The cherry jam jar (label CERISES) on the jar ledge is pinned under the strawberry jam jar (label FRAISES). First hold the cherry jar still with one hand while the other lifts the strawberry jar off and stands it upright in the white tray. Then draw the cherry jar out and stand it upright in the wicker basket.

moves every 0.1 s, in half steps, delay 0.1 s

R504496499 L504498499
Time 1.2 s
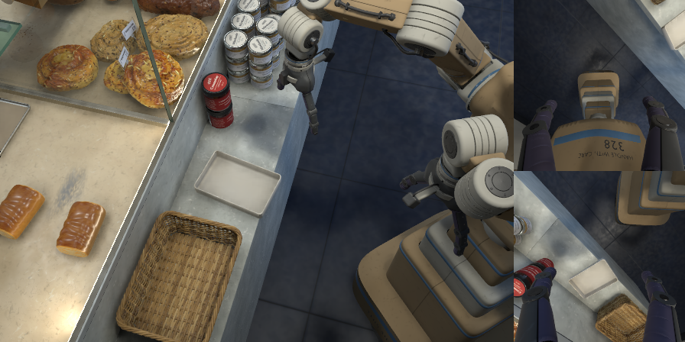C559 R513735433500600500548500412126t500426646i500574647e568659417 L569709350500600500452500587126t500575646i500426647e620666323

R502500500
R500510502500496500500
R497526507498490502500
R492544511499482504500
R487560520501474506500e460546475
R486574528503468508500e453560468
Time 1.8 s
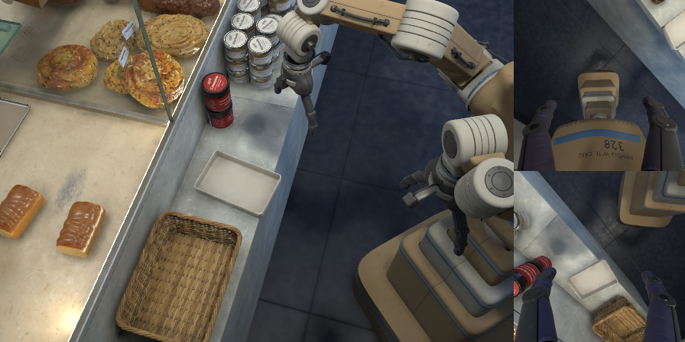C559 R512741434499600499554500416126t500426646i500574647e566662415 L569709350500600500452500587126t500575646i500426647e620666323

R483584539506460511500e450574463
R483584551512454516500e450584463
R481582565519446522500e454596460
R480574575530438524500e460608461
R481560581540430525500e468616462
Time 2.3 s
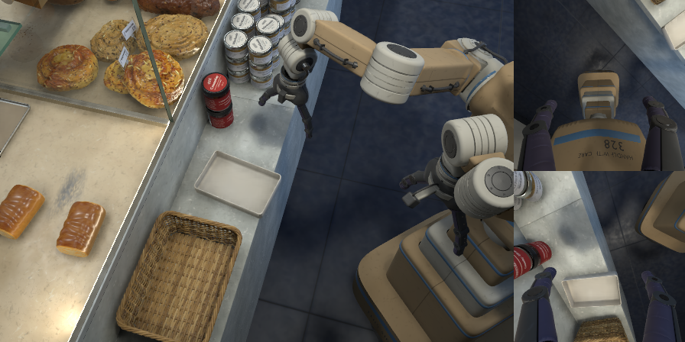C559 R506762446488599505580513442126t500426646i500574647e554681406 L569709350500600500452500587126t500575646i500426647e620666323

R481542581550426523500e477622469
R479524580558420522500e486630474
R478506570565416519500e497630476
R477490554569416516500e507624481
R481478535570420512500e516614488
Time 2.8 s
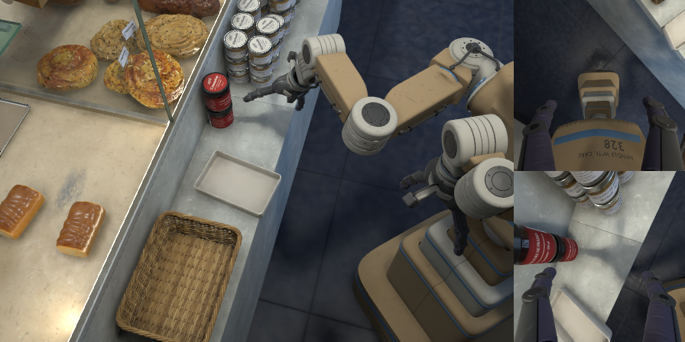C559 R499772467458586528591539517126t500426646i500574647e548712399 L569709350500600500452500587126t500575646i500426647e620666323

R482472519568426511500e523604491
R484472504566432507500e527592494
R487474494557442506500e528578496
R492478489545456506500e524562499
R496482488533468503500e518544501
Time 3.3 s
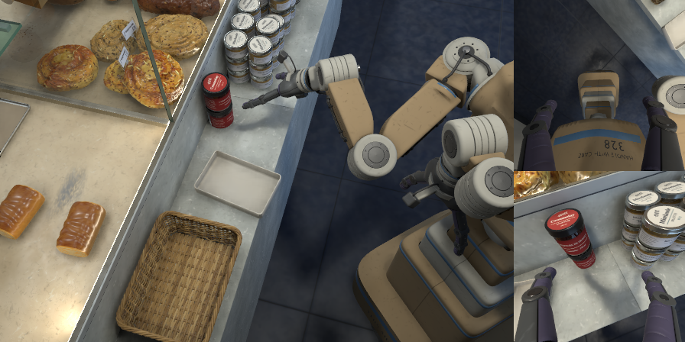C559 R493766471430562536554514583126t500426646i500574647e553736397 L569709350500600500452500587126t500575646i500426647e620665323

R499486492521480503500
R502492498508492503500
hold
R504496499500500500500
hold
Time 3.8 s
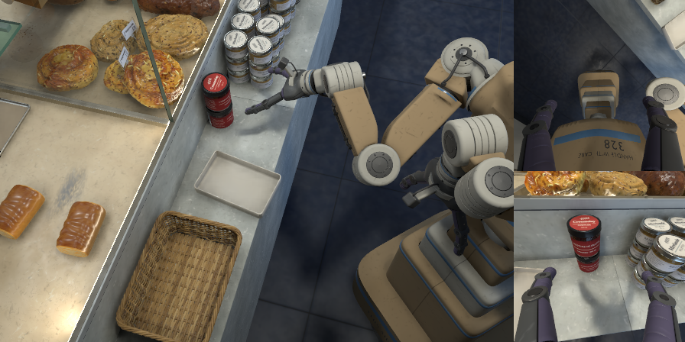C559 R492764470423555534540500592126t500426646i500574647e556742397 L569709350500600500452500587126t500575646i500426647e620666323

R502496500t500504500i500495500
R496502501500498502500t500512500i500488500
R488508502500494502500t500512500
R474522504501490504500t500510500i500489500
R461534508503484508500t500507500i500490500
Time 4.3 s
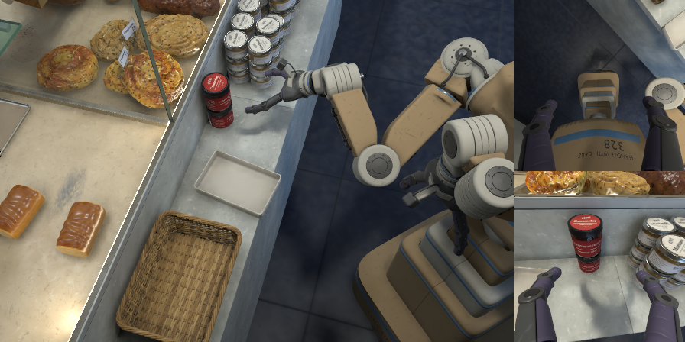C559 R491765470423555532538500592111t500436646i500563647e556744398 L569709350500600500452500587126t500575646i500426647e620666323

R449544509503480510500t500505500i500496500
R443550508503478510500t500505500i500496500
R440550504501480508500t500498500i500497500e526552525
R440544502501484508500t500507501i500480500
R442536504501490508500t500502500i500498500
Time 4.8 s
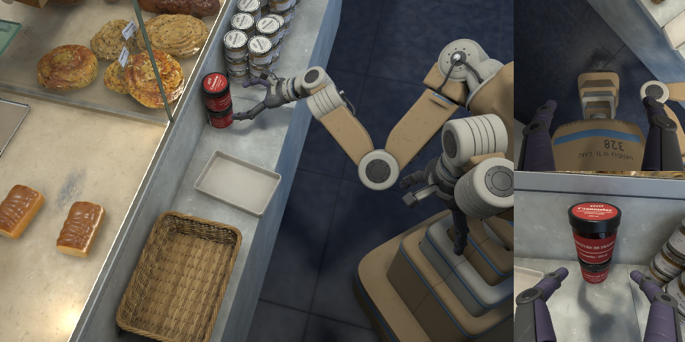C559 R477778472416550520523500597094t500444647i500555647e562761406 L569709350500600500452500587126t500575646i500426647e620666323

R446528504501494506500t500505500i500494500
R458518506t500499499i500508499
R472512504
R486504502
hold
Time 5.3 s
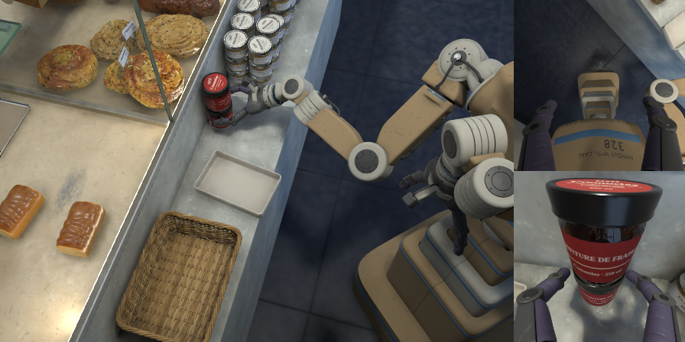C559 R464786473414548516518500598087t500447646i500550647e558760410 L569709350500600500452500587126t500575646i500426647e620666323

hold
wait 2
R502494500
R504492499
hold
R504494499
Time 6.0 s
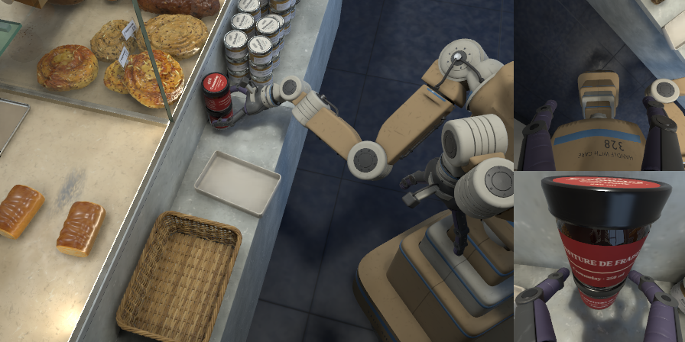C559 R463786473413547516519500598090t500446646i500552646e557760411 L569709350500600500452500587126t500575646i500426647e620666323

hold
hold
R502500500t500508500i500494500
R500502500
hold
R502496500500498502500t500501500i500494500
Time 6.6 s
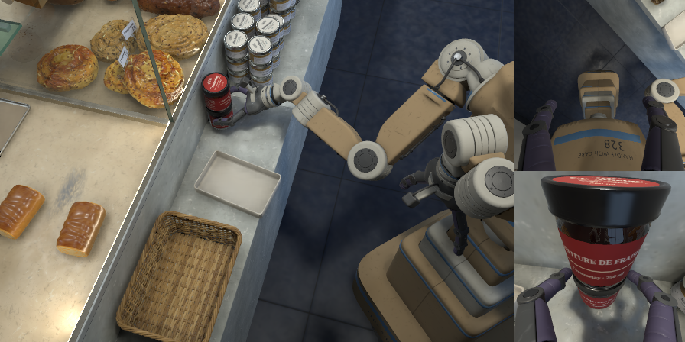C559 R463786473413547516518500598080t500452646i500549646e557760411 L569709350500600500452500587126t500575646i500426647e620666323

Ri500495500
Rt500501500i500495500
Rt500502500i500495500
Rt500503500i500495500
Rt500504500i500500501
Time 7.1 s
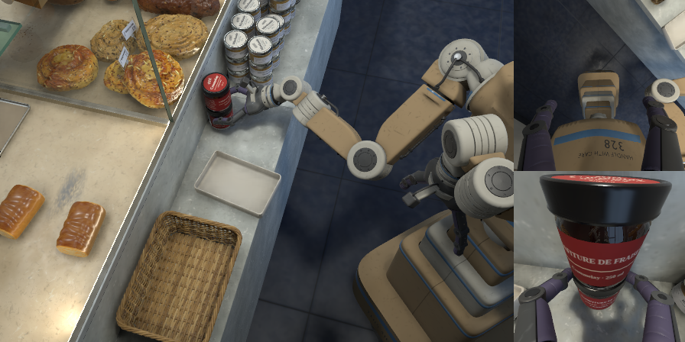C559 R463786473413547516518500598072t500454646i500543646e557760411 L569709350500600500452500587126t500575646i500426647e620666323

Rt500504500i500501500
Rt500505499i500491499
Rt500519497i500469493
Rt500532492i500451483
Rt500537489i500447479
R504492499t500539488i500447478
R506488497t500539488
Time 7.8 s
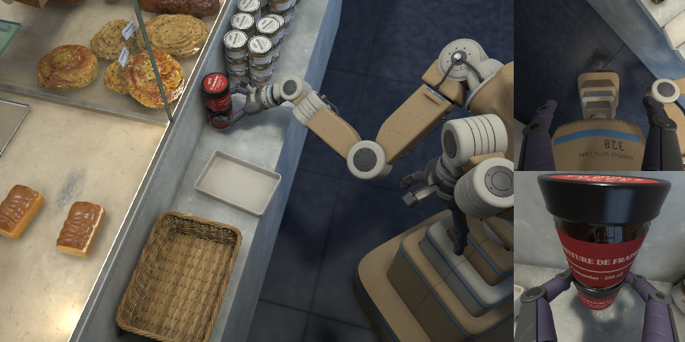C559 R463786473413547515518500598064t500458646i500539646e557760411 L569709350500600500452500587126t500575646i500426647e620666323

R508480499
R510474499
R510472499
R508478497
R506480497
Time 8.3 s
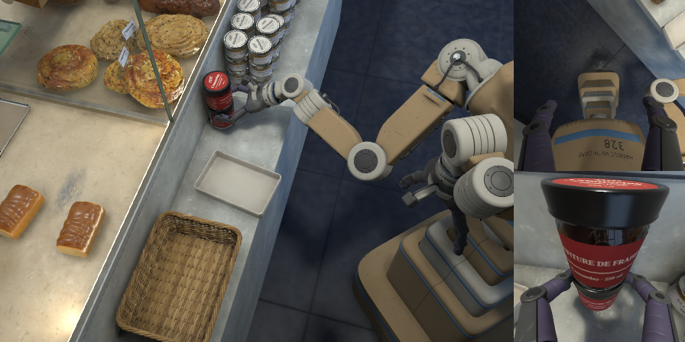C559 R465784473413547515518500598063t500459646i500539646e558760410 L569709350500600500452500587126t500575646i500426647e621665323

hold
hold
hold
hold
Le505494505
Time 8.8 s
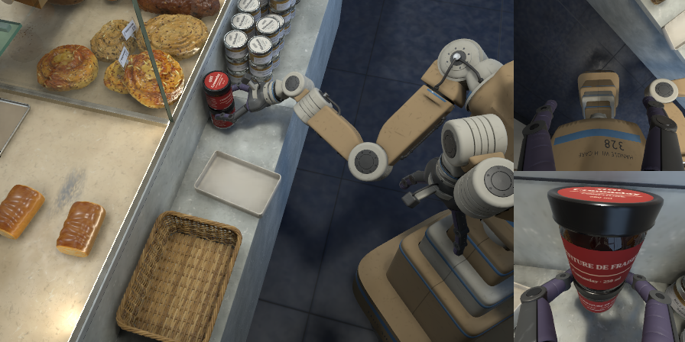C559 R465782472413547515518500598063t500459645i500539646e558760410 L569709350500600500452500587126t500575646i500426647e621665323

Le522480513
Le531472518
Le531474518
Le529478518
Le527482516
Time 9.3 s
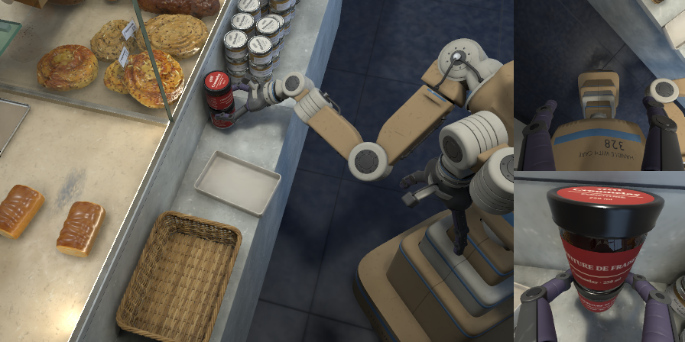C559 R465782472413547516518500598063t500459645i500539646e558760410 L569709350501600500452501587126t500575646i500426647e627660326

Le522486515
Le518490514
Le512494514
hold
Le502500514
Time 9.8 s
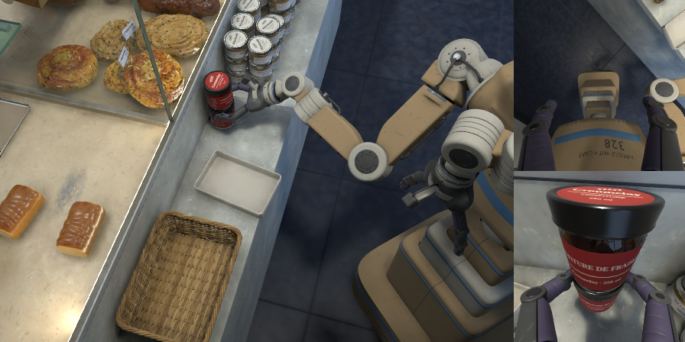C559 R465782472413547515518500598063t500459645i500539646e558760410 L569709350501600500452500587126t500575646i500426647e634655330

hold
Le497506519
Le491512521
Le485514524
Re508516511
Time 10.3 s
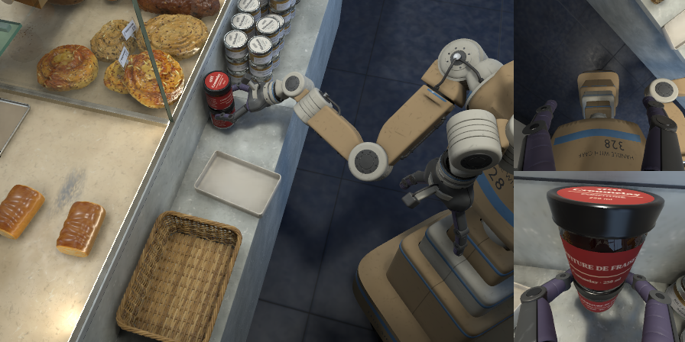C559 R465782472413547516518500598063t500459645i500539646e558760410 L569709350500600500452500587126t500575646i500426647e635655333

R504490501e525546533
Re538568553
Re542568565
Re540560571
Re540554581
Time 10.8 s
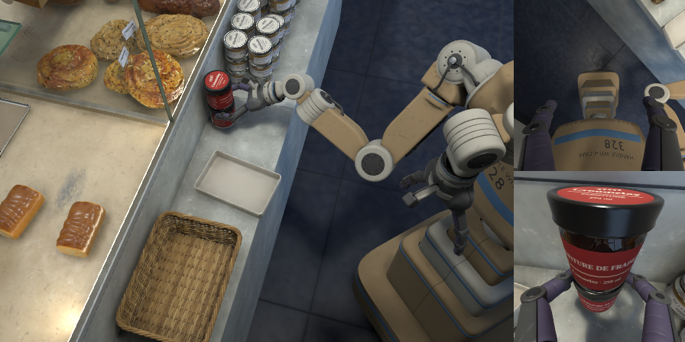C559 R465782473413547516518500598063t500459645i500539646e564771419 L569709350500600500452500587126t500575646i500426647e634656335

Re536544586
Re533534592
R502490498e530524597
Re524514600
Re521504602 Lt500498500i500503500
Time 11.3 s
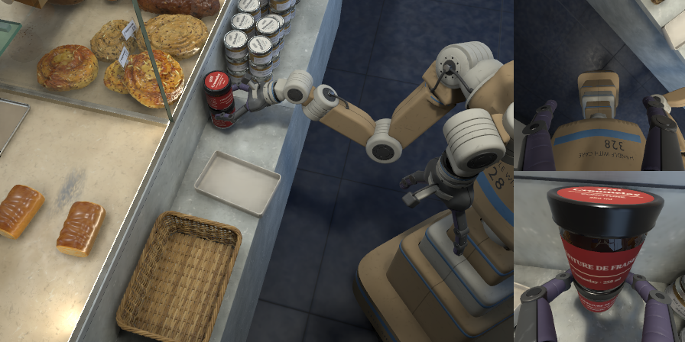C559 R465782472413547516518500598063t500459645i500539646e574782442 L569709350500600500452500587126t500575646i500426647e634656335

R506488501e513496575 L502502498500502502500t500489501i500510501
R508482499 L500506498501504506500t500488504i500518505
R512472496 L495512497501506510500t500497500i500504500
R517462492 L492518497500508514500t500500498i500501498
R522454485500498502500 L486528498501512520500t500502497i500497497
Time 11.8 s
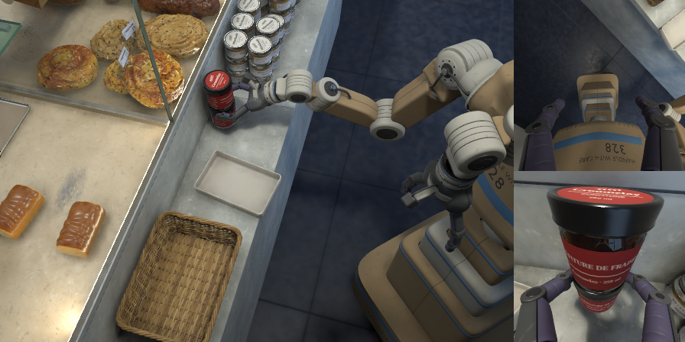C559 R466781472413547516518500598063t500459645i500539646e578783456 L568711350497600500454498589109t500564649i500439650e635655333

R527448474500494500500 L479536497502514526500t500499499i500500499e499494464
R528450456500492500500 L477540497504516528500t500491502i500513502e494498454
R527456436500490500500 L477542495502518528500t500498500i500501500e491502451
R523468420500486500500 L477542497502518528500t500491501i500511501e489506449
R518478415500484502500 L475540497502516530500t500503499i500494499e487508451
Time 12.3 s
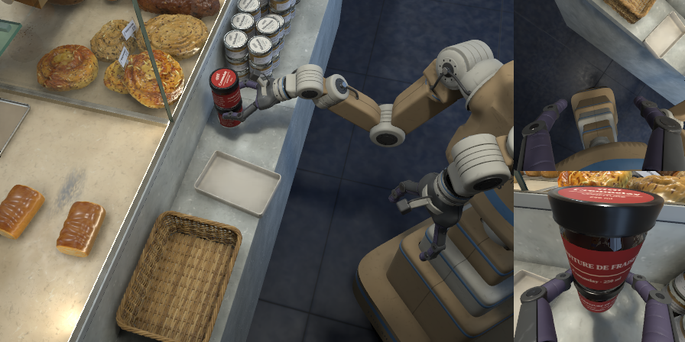C559 R471771463413547511513500599063t500459645i500539646e577783452 L561721349477597503467489594101t500561647i500443648e636653324

R515488409500484502500 L473542496502516530500i500495499
R515492409500484500500 L475540497502518530500
R517492407500484500500 L475542497502518530500
R519492406498482500500 L475542495502518530500
R520494410500482500500 L475542495502516528500
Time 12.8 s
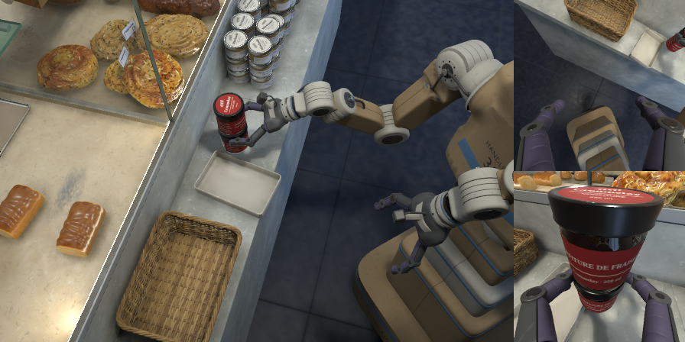C559 R475769440412547499499500600063t500459645i500539646e578783454 L553732349454588510486482597108t500563646i500438647e634655312

R523494406500480502500 L473542498502518530500
R526494412500480502500 L473542496502518530500
R530494409498478500500 L475542497502518530500
R530494411498478500500 L475542495502516530500
R532496411500478500500e502504473 L473542496502516530500
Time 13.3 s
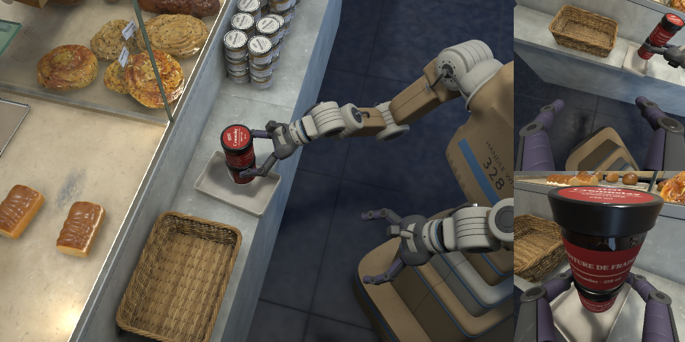C559 R481769417413547484482500598063t500459645i500539646e577783454 L545743348436574520507479598109t500563646i500438647e628662304

R536498414500476502500e506506469 L473542496502518528500
R539500416500474500500e518510453 L473542498504518528500e461578441
R542502413500474500500e527514434 L475544495504518530500e462598429
R543498415500474500500e532512425 L475542493502516530500e468606430
R545502415498472500500e537510420 L473544496502518530500e475616437
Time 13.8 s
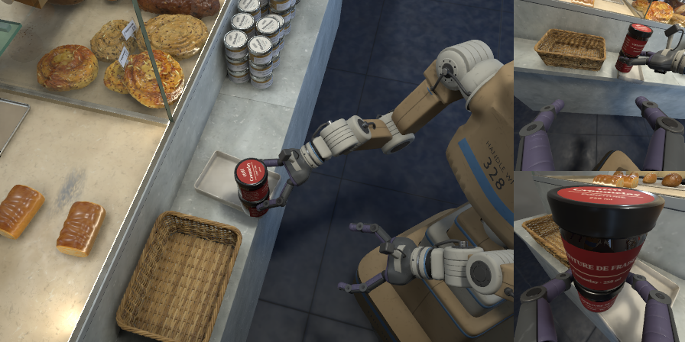C559 R489770394418547466462500592063t500459645i500539646e580784445 L537755348424556532527481595109t500563646i500438647e618678291

R545500419498472500500e535504422 L471542498502518530500e482620444
R544502423500474500500e531500431 L473542496502518530500e486614462
R544502423500474500500e522496442 L473542494502518530500
R540502428500474500500e515494451 L471542496502518530500
R535500436498478500500e511492460 L471540496502518530500
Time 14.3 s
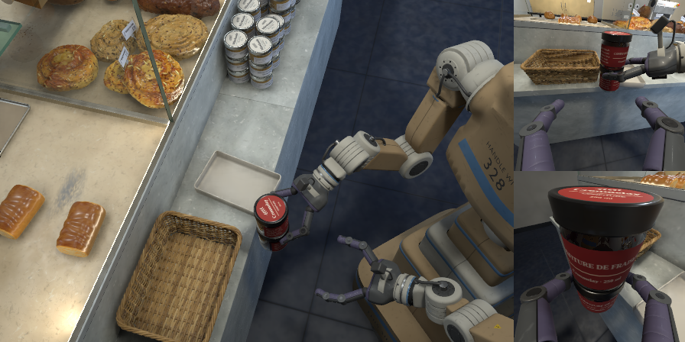C559 R500772373429547448441500581063t500459645i500539646e588786429 L529766347418535545544489589109t500563646i500438647e614706280

R527498450498482500500e507494467 L478536499502516526500
R523498460500486500500 L482530499501512522500
R516496473500490500500e491496493 L488520500500508516500e491548521
R514496482500494500500e486500504 L492514499502506512500e491532521
R507494493500496500500 L496504503501504506500
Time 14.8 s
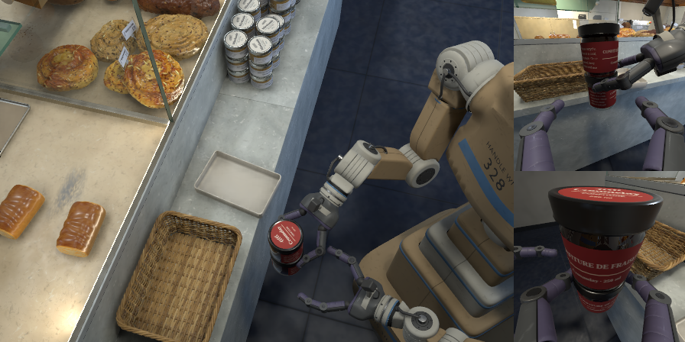C559 R507774360437547438430500571063t500459645i500539646e590784423 L523776346419518556556499583109t500563646i500438647e611724283

hold
L502496500500500502500
hold
hold
hold
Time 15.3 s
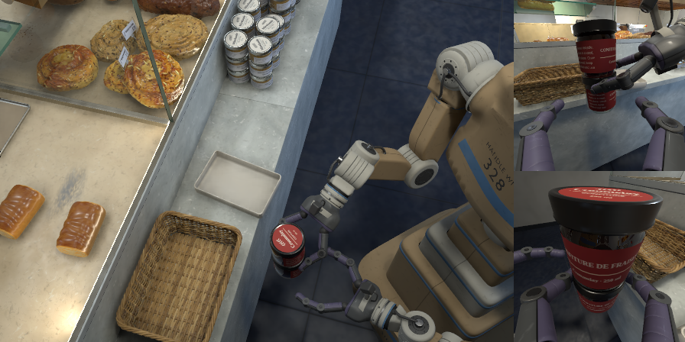C559 R507774359439547437428500570063t500459645i500539646e590784422 L522777347419515557558500582109t500563646i500438647e611726284

hold
L504496501
L506494501
hold
hold
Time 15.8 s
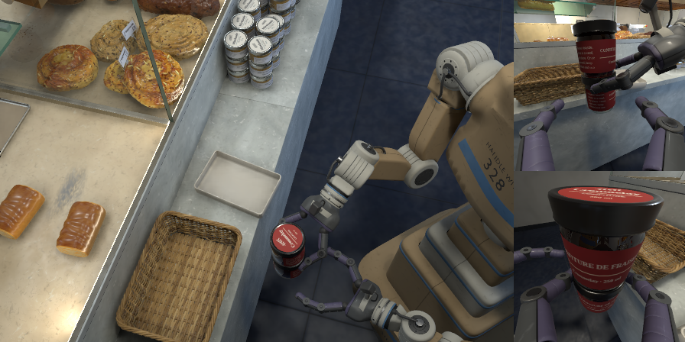C559 R507774359439547437428500570063t500459645i500539646e590784422 L522776347419515557558500582109t500563646i500438647e611726284

L500496502t500498500
L493498507t500493500i500504500
L484500514t500494500
L471502524i500504500
L462502532i500504500
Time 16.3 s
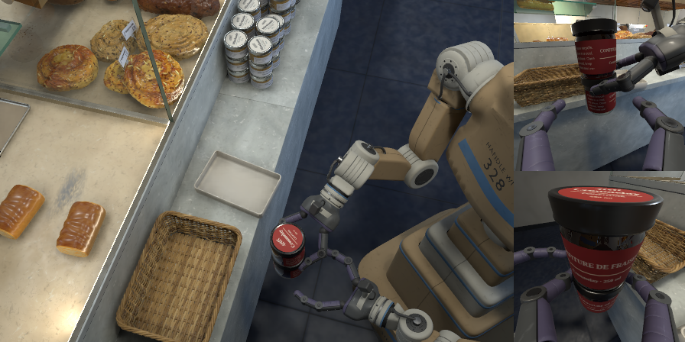C559 R507774359439547437428500570063t500459645i500539646e589784422 L521777348419515557558500581101t500558646i500440647e610727286

L458504534500500498500t500499500i500504500
L460504532t500503500i500504500
L467502527t500504500i500504500
L478502519i500504500
L489498510i500504500
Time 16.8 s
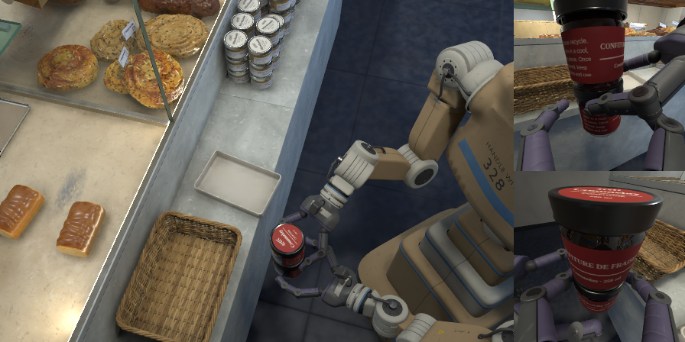C559 R507774359439547437428500570063t500459645i500539646e589784422 L510778356420516558558500581097t500559646i500446647e606733297

Li500504500
Li500504500
L504496499i500505500
Li500505500
Li500505500
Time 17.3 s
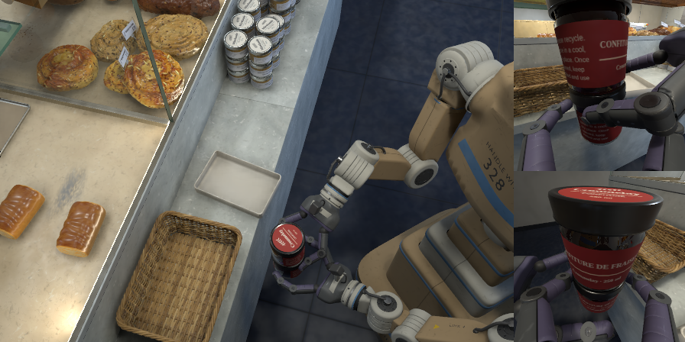C559 R507774359439547437428500570063t500459645i500539646e590784422 L508779357420516557558500581092t500561646i500452647e606734299

Li500505500
Li500505500
Li500505500
Lt500495500i500501500
Lt500485500i500514498
